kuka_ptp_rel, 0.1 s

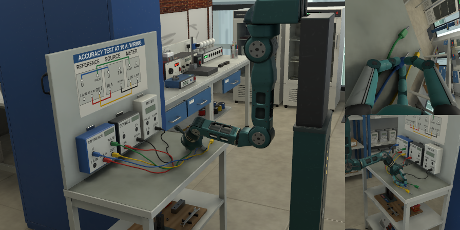R joints 1 -7 106 -29 -62 133, 407 -173 818, 5 -84 -55, -85 -33 42, 11, tips 0 -14 151, 11 6 151, -12 7 151. Torso joints 676. Base. Camera -275 1485 1535, 42 -86 -30, -90 -43 -5

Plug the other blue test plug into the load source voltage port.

PTP_REL {A1 -0.10, A2 0.02, A3 2.21, A4 0.48, A5 -1.99, A6 -1.10}
GRIP(12.3)
